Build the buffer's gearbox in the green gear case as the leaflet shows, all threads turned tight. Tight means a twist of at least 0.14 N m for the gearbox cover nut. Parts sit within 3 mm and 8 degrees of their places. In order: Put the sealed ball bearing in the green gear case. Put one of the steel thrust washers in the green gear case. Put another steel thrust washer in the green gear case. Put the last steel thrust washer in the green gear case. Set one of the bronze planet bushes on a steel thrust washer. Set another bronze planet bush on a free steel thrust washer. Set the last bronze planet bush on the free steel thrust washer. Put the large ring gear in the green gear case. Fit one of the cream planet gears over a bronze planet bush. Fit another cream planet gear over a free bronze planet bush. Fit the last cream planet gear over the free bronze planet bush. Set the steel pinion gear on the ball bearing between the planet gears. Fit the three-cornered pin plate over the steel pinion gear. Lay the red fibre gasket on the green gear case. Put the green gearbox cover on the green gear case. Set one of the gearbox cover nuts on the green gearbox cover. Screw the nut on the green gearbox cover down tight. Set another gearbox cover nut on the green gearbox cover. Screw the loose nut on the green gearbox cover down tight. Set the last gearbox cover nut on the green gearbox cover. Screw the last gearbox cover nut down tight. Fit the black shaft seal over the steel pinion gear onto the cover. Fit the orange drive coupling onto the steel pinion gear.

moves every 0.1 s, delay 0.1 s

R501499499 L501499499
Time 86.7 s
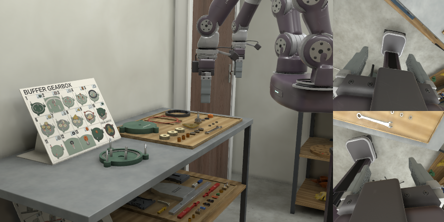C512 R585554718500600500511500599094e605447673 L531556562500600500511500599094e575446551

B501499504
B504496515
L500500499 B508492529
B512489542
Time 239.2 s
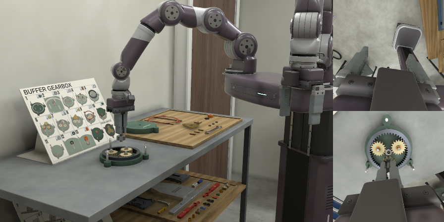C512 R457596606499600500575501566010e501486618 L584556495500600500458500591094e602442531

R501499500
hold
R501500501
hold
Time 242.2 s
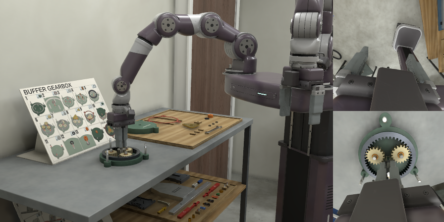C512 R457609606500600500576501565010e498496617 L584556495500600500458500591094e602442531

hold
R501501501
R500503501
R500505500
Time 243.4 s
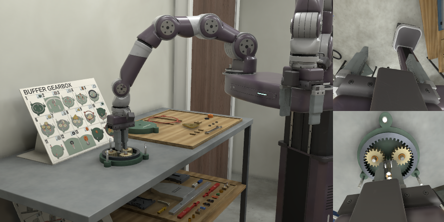C512 R457611606500600500576501565017e498498617 L584556495500600500458500591094e602442531

R501477501
R502476503
R509477513
R517479525500501500500
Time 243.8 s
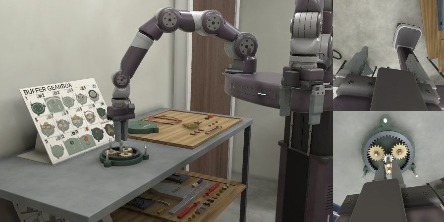C512 R457602607499600500576501565017e500490618 L584556495500600500458500591094e602442531

R523487536500502500500
R528496543500502499540
R530501545500502499540e502486527 Le500501500
R529503545501502499540
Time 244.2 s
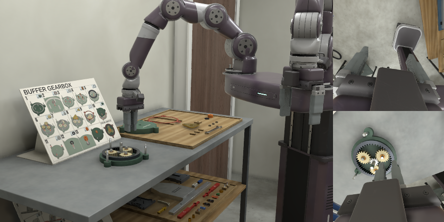C512 R468597624499600499577501563036e503479630 L584556495500600501458500591094e602442531

R529503545501502500539
R530503546500502500500
R530503545
R530503546501502499500
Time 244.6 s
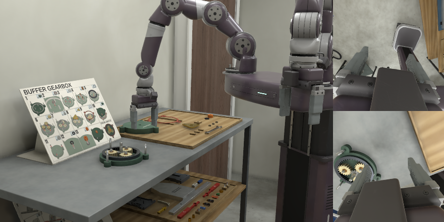C512 R479598641499600499579501561090e505476640 L583556495500600501458500591094e602442531

R530503545
R530503545501502500500
R530503546501502500500
R530503545501502500500
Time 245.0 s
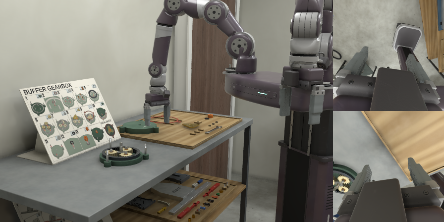C512 R491599661499600499581501559090e510475656 L584556495500600500458500591094e602442531

R529504545500502500500
R529503545500502499500
R530503545501502499500
R530503545501502500500
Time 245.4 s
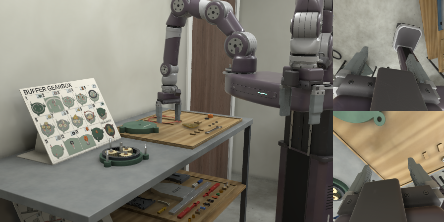C512 R505601683500600499583501556090e521476676 L584556495500600500458500591094e602442531

R530503546501502500500
R530503546501502500500
R529504546501502499500
R529504545501502499500
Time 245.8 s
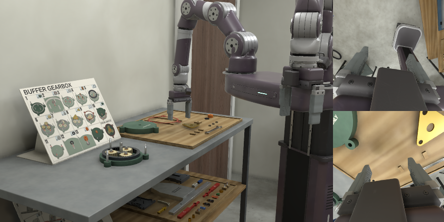C512 R517602701499600499584501554090e530478686 L584556495500600500458500591094e602442531

R530504545
R529505544501502500500
R523506536
R517507526501502499500
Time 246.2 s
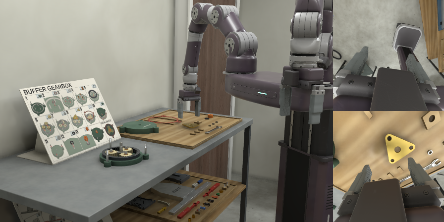C512 R529605721499600499586501552090e541483697 L584556495500600500458500591094e602442531

R509505513
R502501503
R500499500
hold
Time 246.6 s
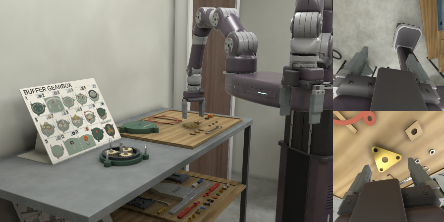C512 R534607728500600499586500550090e545486701 L584556496500600500458500591094e602442531

hold
hold
R500513499
R500525499
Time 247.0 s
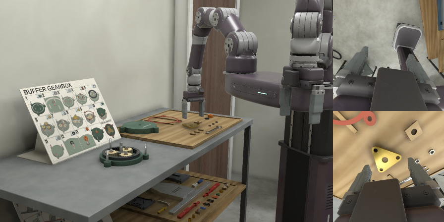C512 R534607728500600500586500550090e545486701 L584556495500600500458500591094e602442531

R500522499
R500512499
R500507499
R501505499
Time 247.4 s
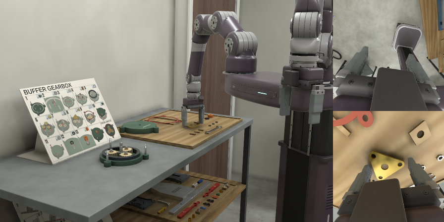C512 R534616728500600500586500550090e544494703 L584556496500600500458500591094e602442531

R501502499
R500500499
hold
R500499499500500500460
R500499500500500500460
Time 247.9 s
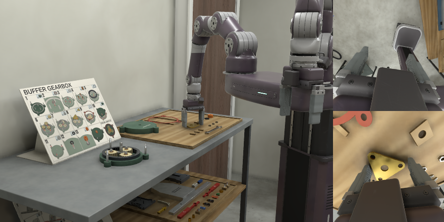C512 R534617728500600500586500550090e544496703 L584556495500600500458500591094e602442531

R500499500500500500460
R500499499500500500490
R501496499500500500490
R501492499500500500490
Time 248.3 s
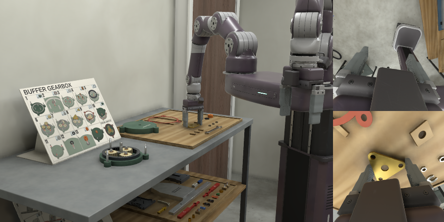C512 R534617728500600500586500550077e544496703 L584556495500600500458500591094e602442531

R500486499
R500480499
R500481499
hold
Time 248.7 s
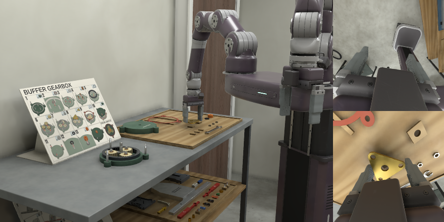C512 R534610728500600500586500550077e544489702 L584556495500600500458500591094e602442531

R500497499
hold
hold
R501499499
